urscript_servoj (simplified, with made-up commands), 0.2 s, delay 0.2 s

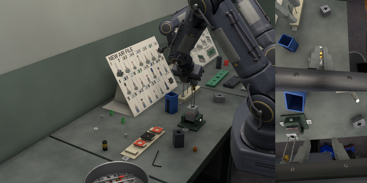R joints 12 39 11 86 -20 85 21, 425 -247 183, -47 9 -88, -18 -98 0, 47. L joints -24 40 6 110 36 32 78, 363 -117 198, -12 -65 -75, -98 18 0, 5. Torso joints 541. Base. Camera 77 1126 721, 36 -84 -41, -92 -39 -2
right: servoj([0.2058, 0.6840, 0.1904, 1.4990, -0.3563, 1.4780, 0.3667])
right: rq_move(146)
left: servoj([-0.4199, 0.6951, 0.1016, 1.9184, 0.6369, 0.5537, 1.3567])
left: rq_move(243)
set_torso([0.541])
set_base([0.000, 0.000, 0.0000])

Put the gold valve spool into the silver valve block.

left: servoj([-0.3651, 0.7724, 0.1380, 1.9298, 0.6656, 0.4803, 1.2735])
left: rq_move(255)
